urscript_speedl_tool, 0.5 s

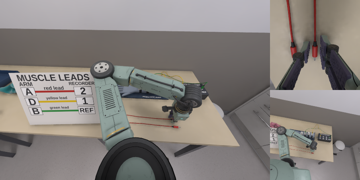R 226 510 241, 5 99 10, 9 -11 99, 21. Base. Camera 530, 0 73 68, 100 0 0

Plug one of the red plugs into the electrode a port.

speedl(in_tool([0.001, 0.000, 0.000, 0.00, 0.00, 0.01]), a=5)
rq_move(255)
set_base([0.000, 0.000, 0.000])
